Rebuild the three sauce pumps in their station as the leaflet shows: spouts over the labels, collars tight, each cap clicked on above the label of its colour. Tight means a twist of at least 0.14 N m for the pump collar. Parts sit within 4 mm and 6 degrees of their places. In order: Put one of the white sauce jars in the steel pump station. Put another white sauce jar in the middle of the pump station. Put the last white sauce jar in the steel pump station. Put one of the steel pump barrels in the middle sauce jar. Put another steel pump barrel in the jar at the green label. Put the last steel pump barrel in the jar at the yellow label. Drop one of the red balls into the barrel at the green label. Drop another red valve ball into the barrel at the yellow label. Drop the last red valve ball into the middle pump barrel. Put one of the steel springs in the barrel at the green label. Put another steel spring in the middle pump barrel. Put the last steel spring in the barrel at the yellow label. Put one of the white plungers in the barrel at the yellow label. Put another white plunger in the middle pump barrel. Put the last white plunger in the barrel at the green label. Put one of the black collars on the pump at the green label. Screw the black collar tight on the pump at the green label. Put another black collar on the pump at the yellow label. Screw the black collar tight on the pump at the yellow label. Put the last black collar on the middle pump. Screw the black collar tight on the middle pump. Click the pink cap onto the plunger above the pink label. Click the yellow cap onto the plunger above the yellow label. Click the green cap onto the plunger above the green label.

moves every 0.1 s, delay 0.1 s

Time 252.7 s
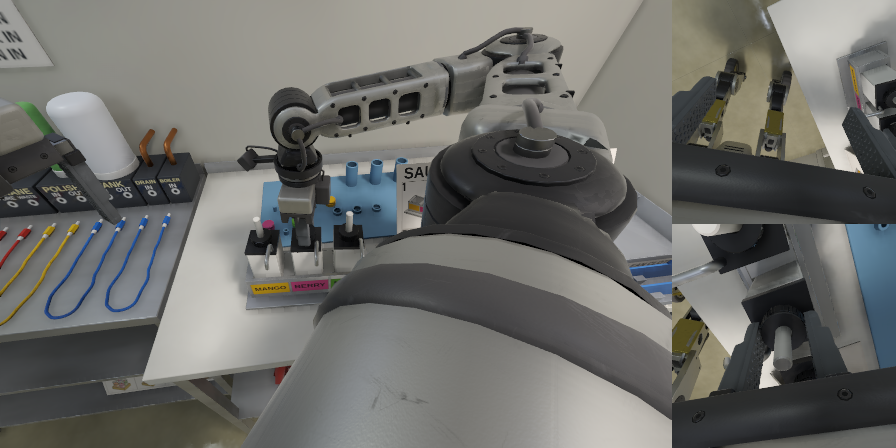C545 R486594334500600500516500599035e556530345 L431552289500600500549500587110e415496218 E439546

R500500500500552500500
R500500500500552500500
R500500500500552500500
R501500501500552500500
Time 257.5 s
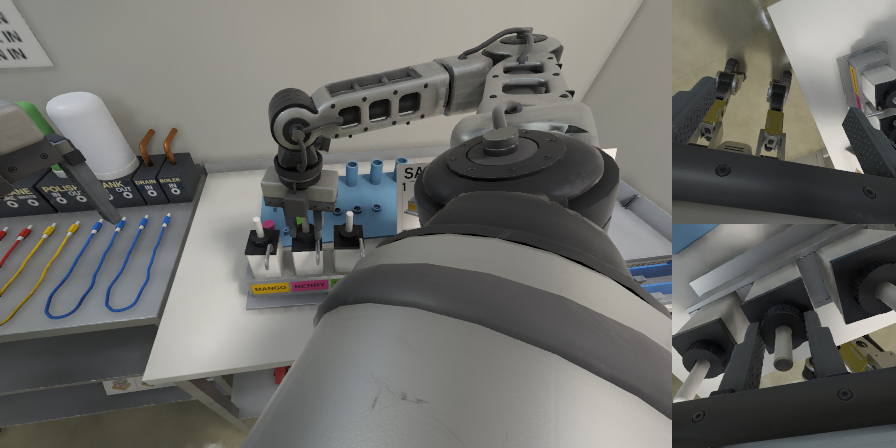C545 R486594334500600500599500488035e557530345 L431552289500600500549500587110e415496218 E439546

R500500500500500500507
hold
R500500500
R500500500500496500500
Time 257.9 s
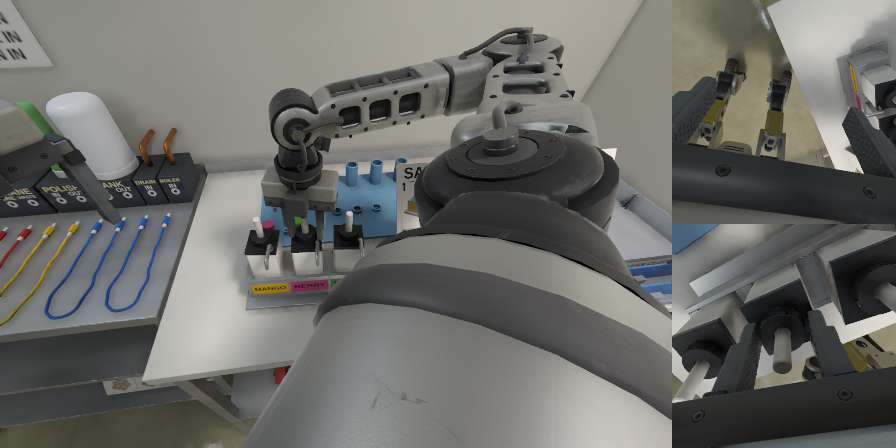C545 R486594334500600500599500488042e557530345 L431552289500600500549500587110e415496218 E439546

R500500500500478500500
R500500500500459500500
R500500500500450500500
R500500500500448500500
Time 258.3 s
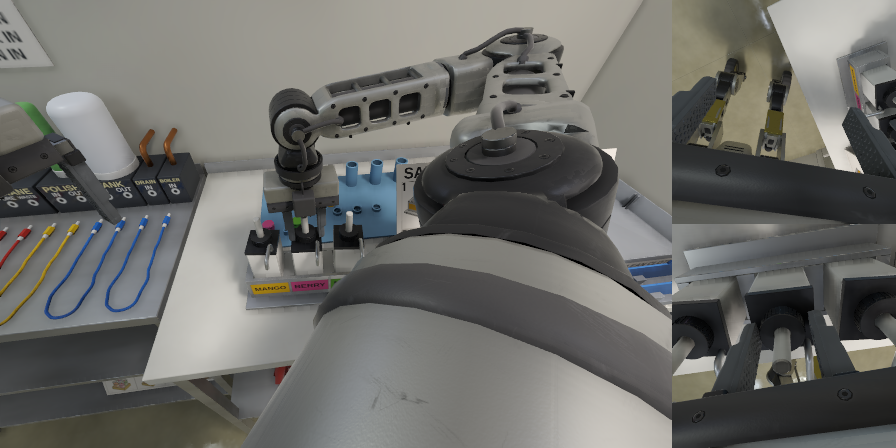C545 R486594334500600500596500528042e557530345 L431552289500600500549500587110e415496218 E439546

R500500500500448500500
R500500500500448500500
R500500500500448500500
R500500500500447500500
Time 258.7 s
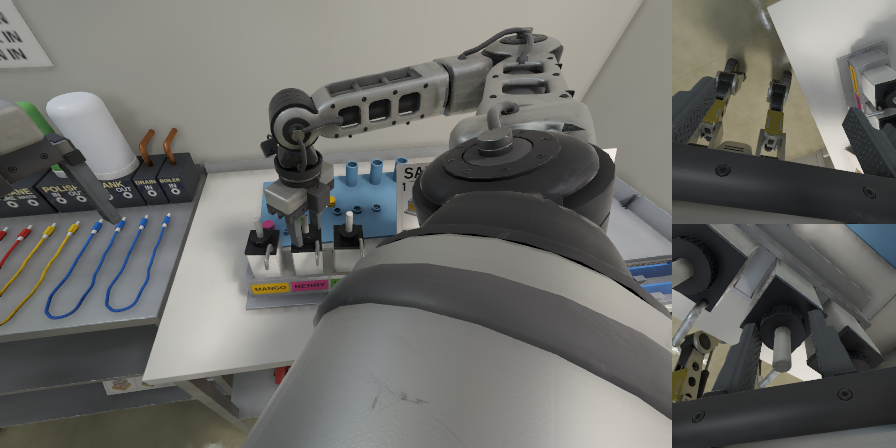C545 R486594334500600500550500587042e556530345 L431552289500600500549500587110e415496218 E439546

R500500500500447500500
R500500500500451500500
R500500500500469500500
hold
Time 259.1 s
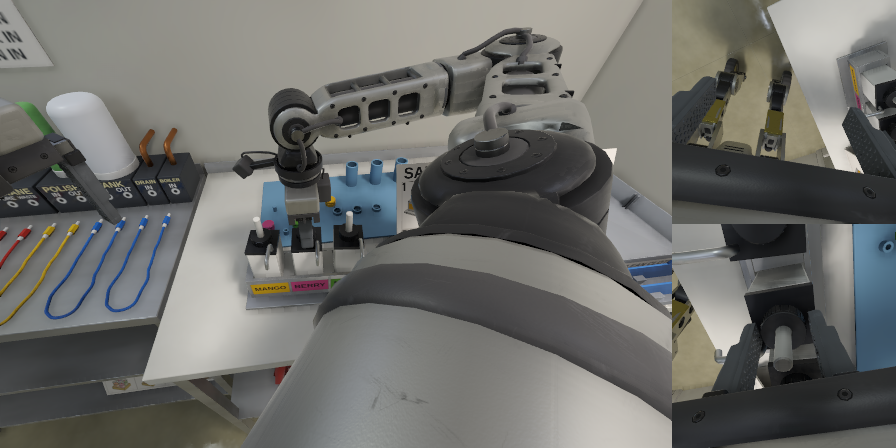C545 R486594334500600500480500598042e556530345 L431552289500600500549500587110e415496218 E439546

hold
hold
R500500500500500500485
hold
hold
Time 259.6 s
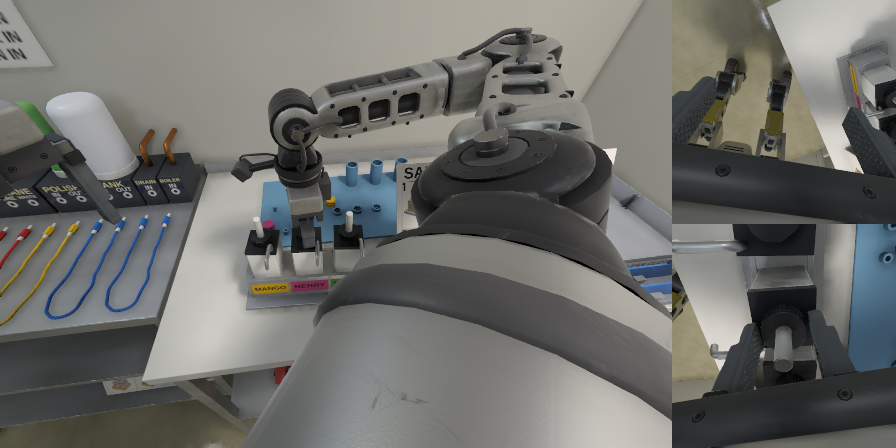C545 R486594334500600500476500597040e556530345 L431552289500600500549500587110e415496218 E439546

hold
R500500500500512500500
R500500500500532500491
R500500500500547500500
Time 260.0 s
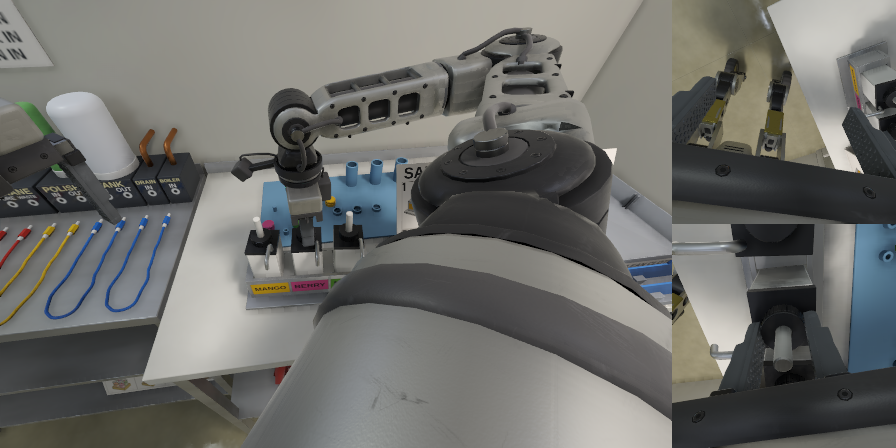C545 R486594334500600500483500598034e556530345 L431552289500600500549500587110e415496218 E439546

R500500501500552500500
R500500501500552500500
R500500500501552500500
R500500500501552500500
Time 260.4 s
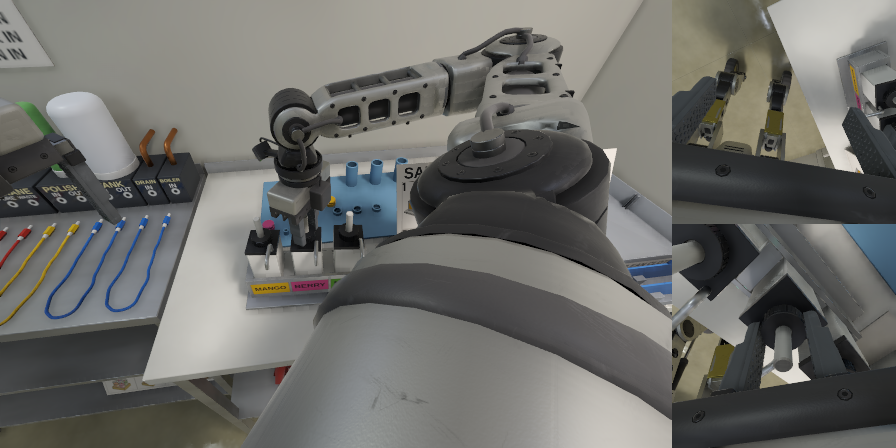C545 R486594334500600499552501585034e557530345 L431552289500600500549500587110e415496218 E439546

R500501501500552500500
R501501501500553500500
R501500501500553499500
R501500501501541499500
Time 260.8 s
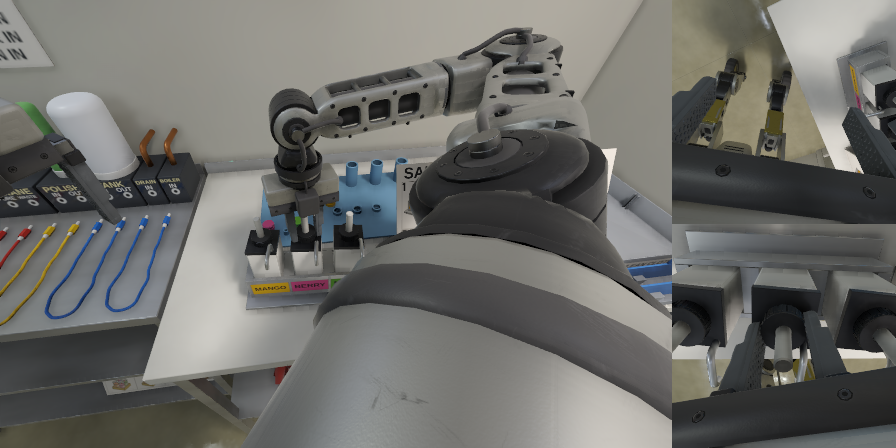C545 R485594334499600499597501525034e557530345 L431552289500600500549500587110e415496218 E439546

R501500500501520499500
hold
hold
R501501501500500500500
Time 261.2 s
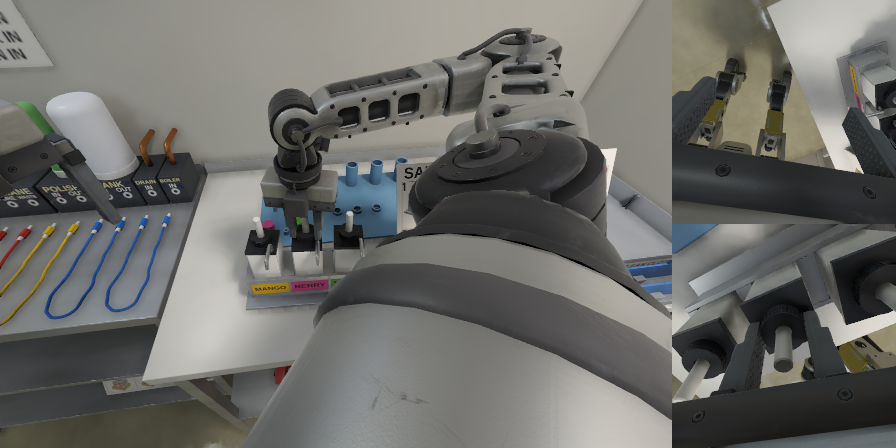C545 R486594334500600500599500488034e556530345 L431552289500600500549500587110e415496218 E439546

hold
hold
R501500500500500499510
R501500500500500499508
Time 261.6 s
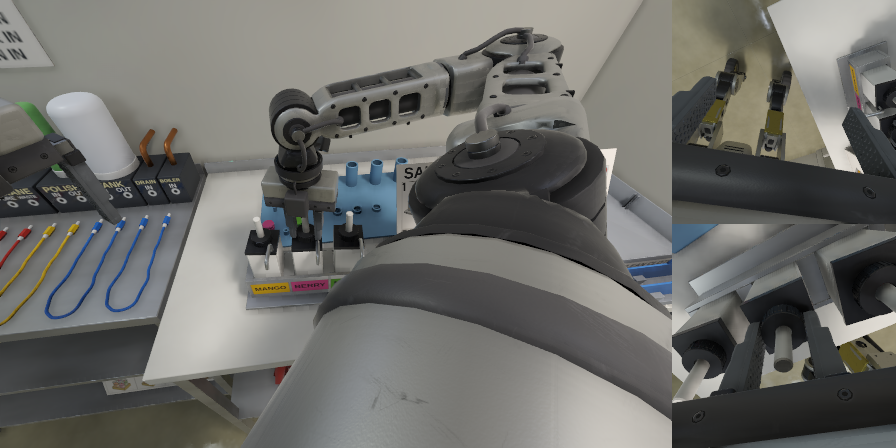C545 R486594334499600500599500488034e557530345 L431552289500600500549500587110e415496218 E439546

hold
R499500500
R499500500500494500500
R500500500500475500500
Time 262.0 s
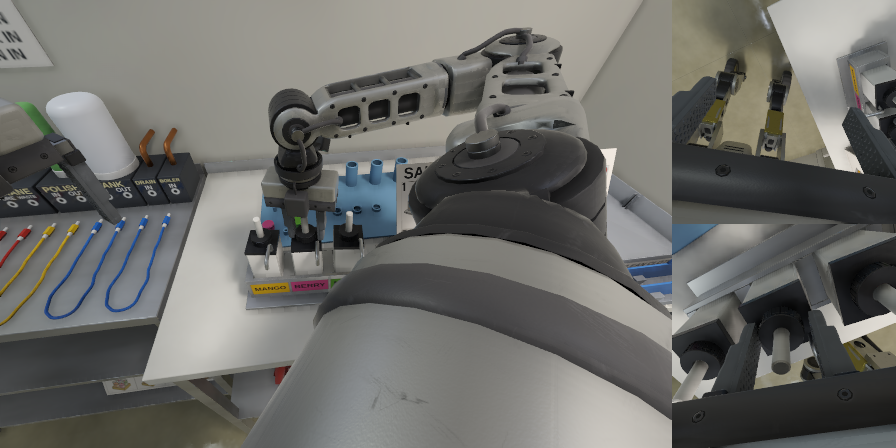C545 R486594334500600500599500488042e556530345 L431552289500600500549500587110e415496218 E439546

R500500500500457500500
R500500500500449500500
R500500500500447501500
R500500500500447501500
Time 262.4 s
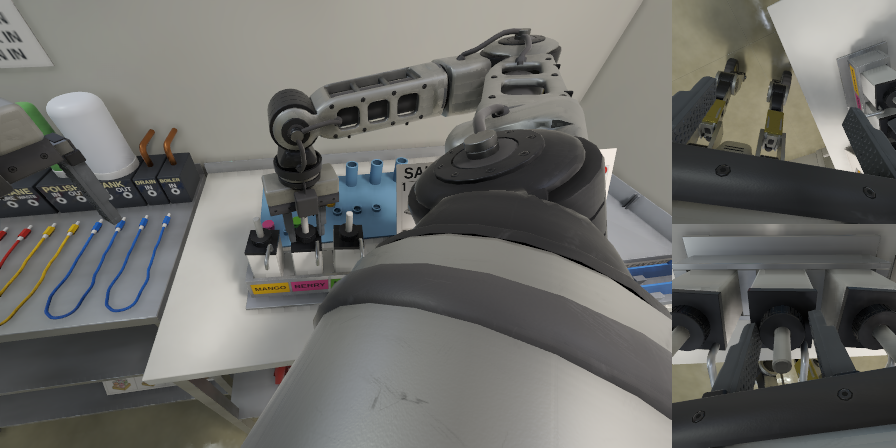C545 R486594334501600500592500540042e556530345 L431552289500600500549500587110e415496218 E439546

R500500500500448500500
R500500500500448500500
R500500500500448500500
R500500500500448500500
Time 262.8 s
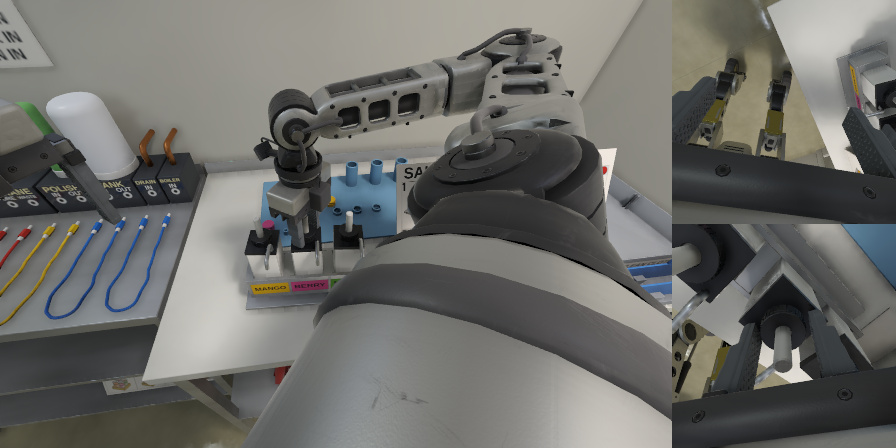C545 R486594334500600500538500593042e556530345 L431552289500600500549500587110e415496218 E439546

R500500500500454500500
R500500500500473500500
R500500500
hold
